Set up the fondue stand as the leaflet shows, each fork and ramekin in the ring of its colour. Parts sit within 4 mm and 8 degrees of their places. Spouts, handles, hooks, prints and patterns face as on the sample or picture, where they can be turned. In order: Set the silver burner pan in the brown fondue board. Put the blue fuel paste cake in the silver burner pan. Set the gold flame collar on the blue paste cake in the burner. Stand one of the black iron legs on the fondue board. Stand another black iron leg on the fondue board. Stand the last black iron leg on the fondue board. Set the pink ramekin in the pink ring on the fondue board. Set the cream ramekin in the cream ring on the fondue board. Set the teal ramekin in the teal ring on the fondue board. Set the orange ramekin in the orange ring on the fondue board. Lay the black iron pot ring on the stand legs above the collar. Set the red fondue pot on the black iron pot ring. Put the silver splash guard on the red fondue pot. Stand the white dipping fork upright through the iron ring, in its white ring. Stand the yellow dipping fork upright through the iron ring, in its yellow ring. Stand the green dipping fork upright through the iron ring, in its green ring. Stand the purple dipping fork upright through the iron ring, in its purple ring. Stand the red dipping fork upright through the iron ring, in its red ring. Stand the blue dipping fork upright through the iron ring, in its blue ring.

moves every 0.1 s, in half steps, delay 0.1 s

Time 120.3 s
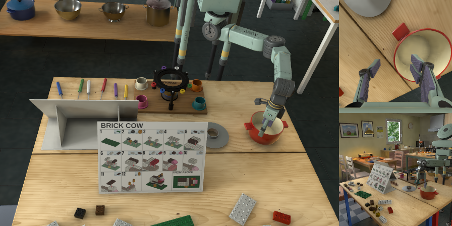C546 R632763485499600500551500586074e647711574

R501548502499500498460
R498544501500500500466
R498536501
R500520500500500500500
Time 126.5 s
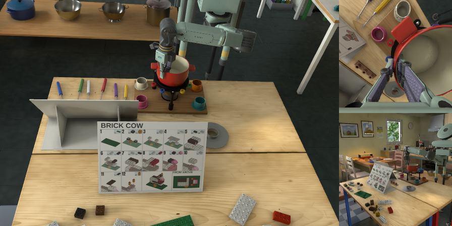C546 R514740539500600501559499581009e602694554

hold
R500498500
R500496500
hold
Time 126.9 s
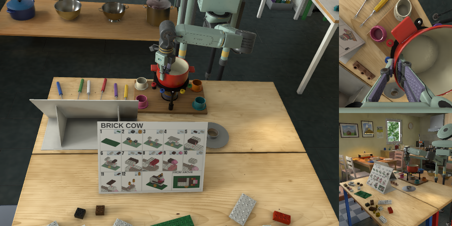C546 R514741539501600502559498581009e601694554

R501500502500502500540
R501500502500502500540
R500500500500500500540
R500500500502500499540
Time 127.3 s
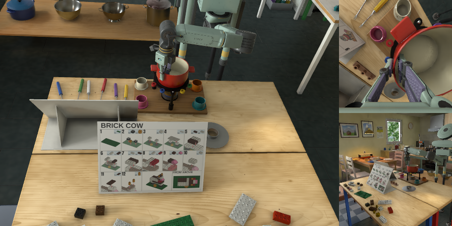C546 R514741540501600502559498581015e601694554

R500500500502500499540
R500500500500500500540
R500500500500500500540
hold
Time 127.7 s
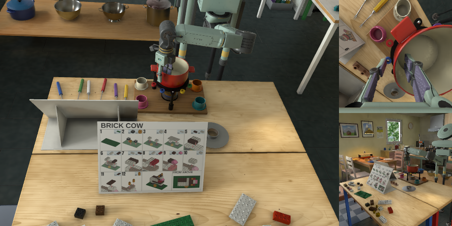C546 R514741539501600502559498581049e601694554

hold
hold
hold
hold
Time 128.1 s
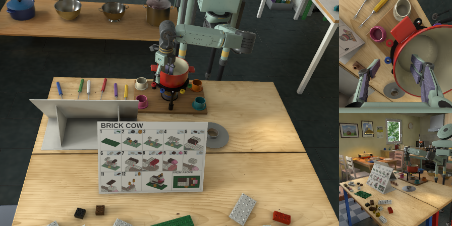C546 R514741539501600502559498581076e601694554

R500498500
R500480500
R500456500
R502432499500498500500
R507420495501498502500
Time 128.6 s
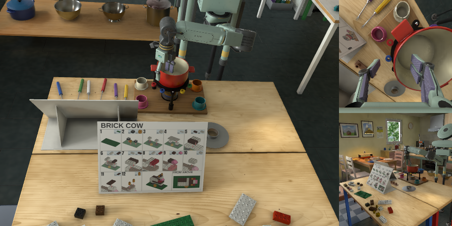C546 R514735539501600502559498581076e601692555

R528426479502496504500
R553446461502496504500
R573486446502496504500
R581522440502496504500
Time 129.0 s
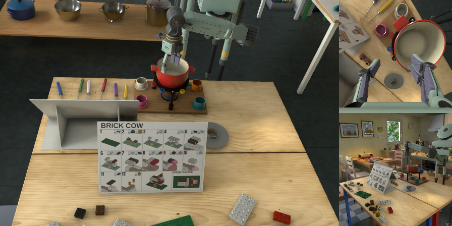C546 R521722534498600503557498582076e603688558

R585542438502494506500
R583546439502494504500
R581544440502494504500
R581544440502494504500
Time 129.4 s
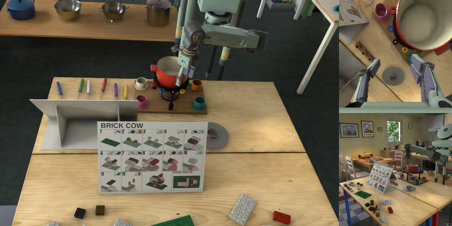C546 R538730521495600504554499584076e616695559

R583544439502494504500
R579544441500496504500
R581544440500496504500
R582546442502494504500
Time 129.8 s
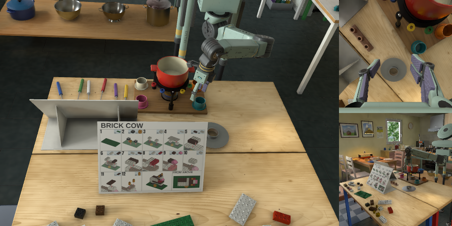C546 R555739509491599505551500586076e626702561

R578546443502494504500
R576552444502494504500
R566568451502496504500
R549582462502496504500
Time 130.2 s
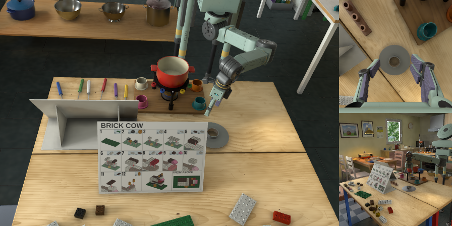C546 R571750497488599507548500588076e632710562

R534592473502496504500
R520586485500496504500
R508574494499496503500
R504558498500496500500
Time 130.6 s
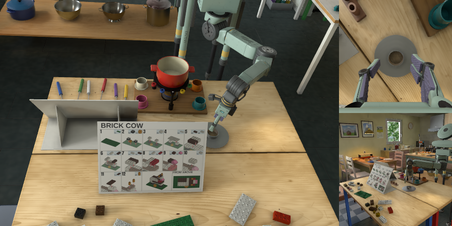C546 R578768492484598508545500589076e635720563

R500536500
R500512500
hold
hold
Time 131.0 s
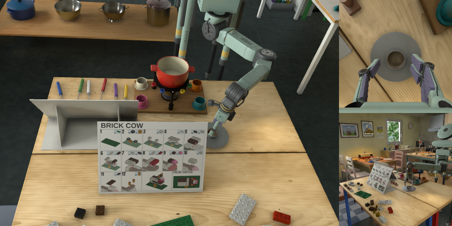C546 R578774492484598508544500590076e636724563

R498510501
R499520503
R499526503
R500526500
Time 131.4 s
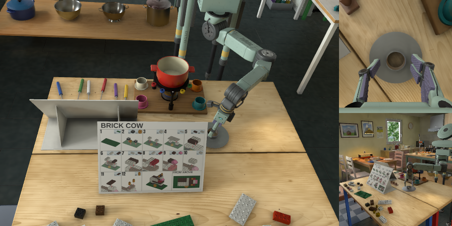C546 R578777492484598507544500590076e636725563

R500526500
R500522500
R500514500
hold
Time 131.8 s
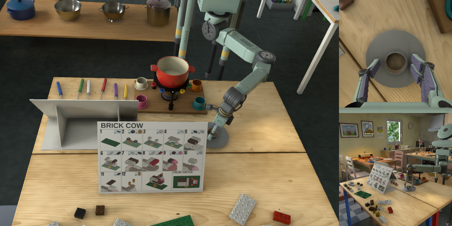C546 R578782492484598508544500590076e637727563

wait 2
R500500500500500500460
R500500500500500500460
R500500500500500500460
R500500500500500500460
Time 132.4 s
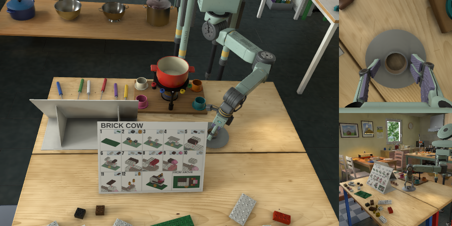C546 R578782492484598507544500590072e637728563

R500500500500500500460
R500500500500500500460
R500500500500500500490
R500500500500500500490
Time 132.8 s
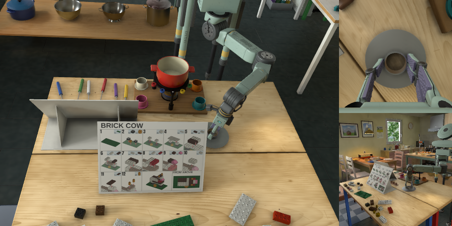C546 R578782492484598508544500590057e637728563

R500490500500500500490
R500474500
R500450500
R499430503
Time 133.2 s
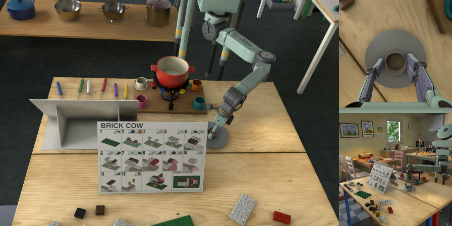C546 R578780492484598508544500590057e637727563

R497414503
R495402504
R493394509
R489394515
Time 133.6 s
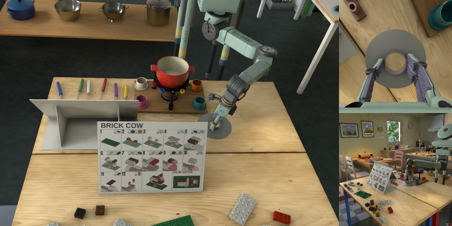C546 R577763493484598507544500590057e635718563

R481394523e491434510
R473398533e491424515
R464416548e497438519
R450438562e501458517
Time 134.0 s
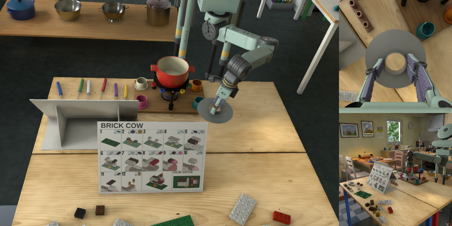C546 R574741498484599507544500590057e633705565

R441454572
R437458578
R437458578
R437460578
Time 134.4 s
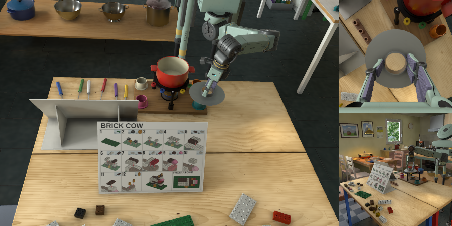C546 R562730512485599507544501590057e634697568

R437458578e488484498
R437458578
R436458579
R437460576
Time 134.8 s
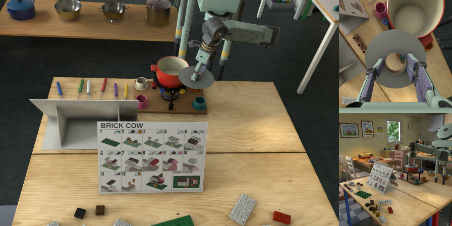C546 R549722529485599507544500590057e631692569

R437466578
R436476579e471482493
R446500568e478496488
R461532547
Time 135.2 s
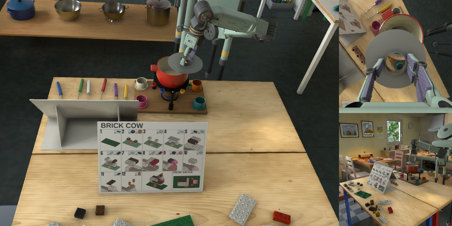C546 R536715545485599507544500590057e626686568

R480550524
R491550510
R499534503
R500516500
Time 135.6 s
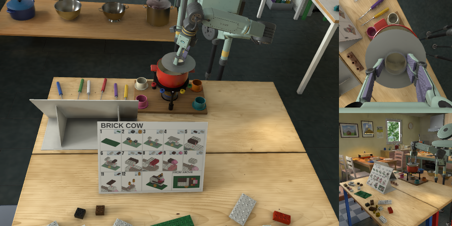C546 R531723552485599507544500590057e625688566

hold
hold
hold
R493498503499500498500e491502495
R485498506497500497500e482504488
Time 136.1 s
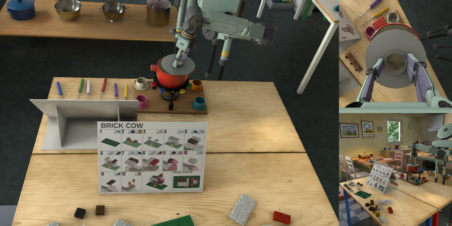C546 R531725552484598508544500590057e625689566

R480500508496500495500e473504483
R482502510495500493500e472502484
R484504509497500493500
R487506505498500494500
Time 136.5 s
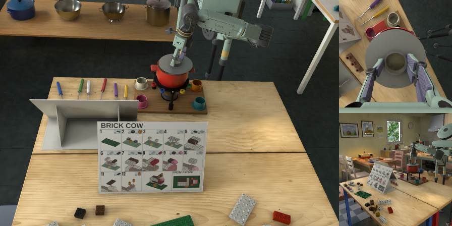C546 R527726553488599505544501590057e621690563

R491508504
R494508502
R496506502
R497504503501500502500
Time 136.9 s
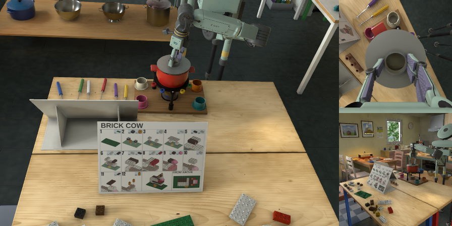C546 R525727554490599504544501590057e618689562

R499504503502500504500
R500504500502500506500
R502506499503500507500
R504506498503500507500
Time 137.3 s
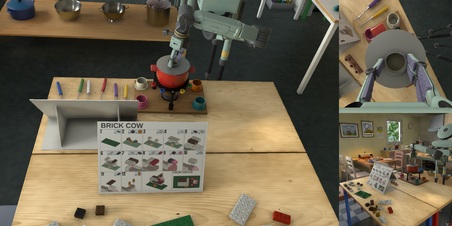C546 R525729554487599505544501590057e620692562

R504504498502500506500
R502504499504500505500
hold
hold
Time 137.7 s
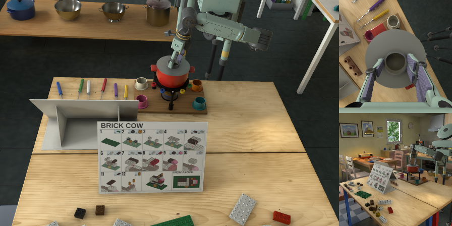C546 R525730554484598507544500590057e621694562

hold
hold
R500502500498500501517
hold
hold
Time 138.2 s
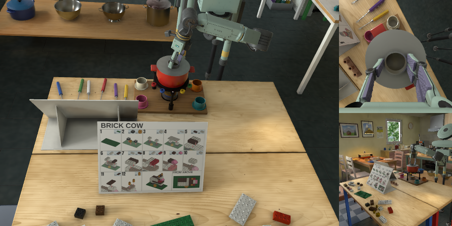C546 R525730554483598508544500590058e622694562

hold
hold
hold
R500488500
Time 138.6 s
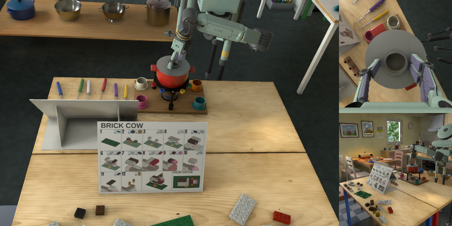C546 R525730554483598507544501590074e622694562

R500468500500502500500
R496446495497508499500
R489428489495516498500
R469442474492524497500
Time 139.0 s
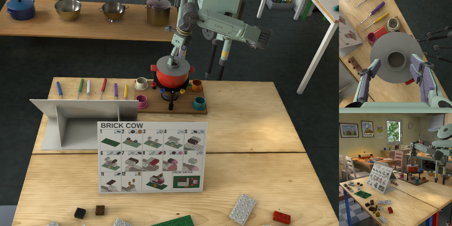C546 R525722553484598507547502588074e620692562

R442476455491528495500
R425516440489530494500
R420536434489532494500
R420546434490532496500
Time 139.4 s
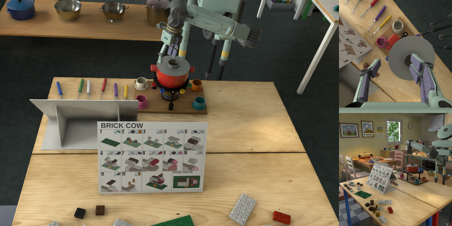C546 R513719544488599503564505576074e606689558

R423548435490530496500
R421548436490530496500
R422548437491530495500
R424550437491532495500
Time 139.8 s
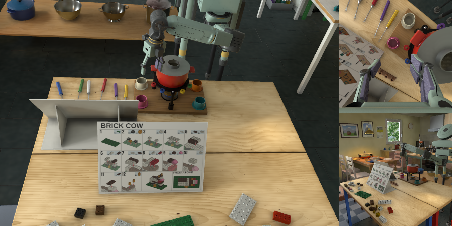C546 R495729529493600500581506558074e583694552

R423554435491532495500
R433562443490530496500
R447576457491530495500
R466584471491528495500
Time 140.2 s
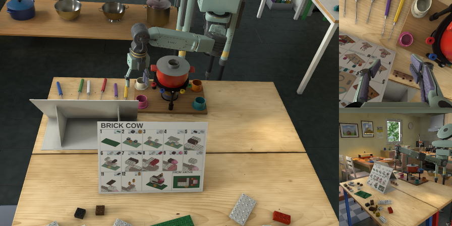C546 R482739519497600496591505541074e568699551

R482582482493524494500
R492562492494518496500
R497530499
hold
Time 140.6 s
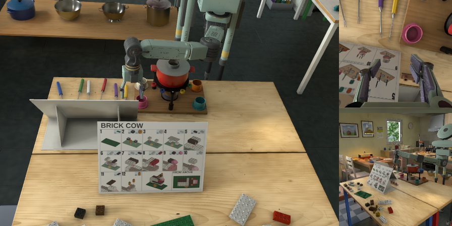C546 R479754516500600493597502526074e563706550

hold
hold
B498498500
B494494500
B487487500
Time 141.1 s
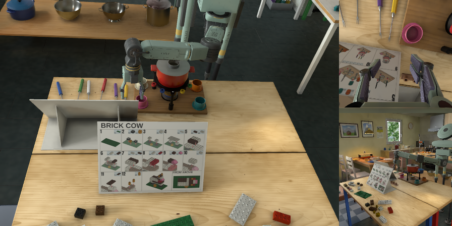C546 R479754516499600493597503526074e563706550

B480480500
B474473500
B469468500
B465464500
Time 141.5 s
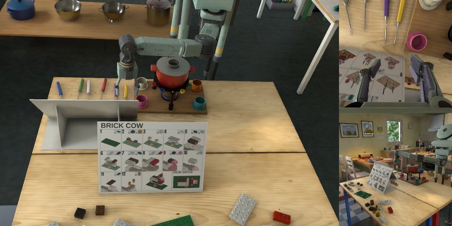C546 R471754522499600493597503526074e555706557

B461460500
B459458500
B458457500
B460459499
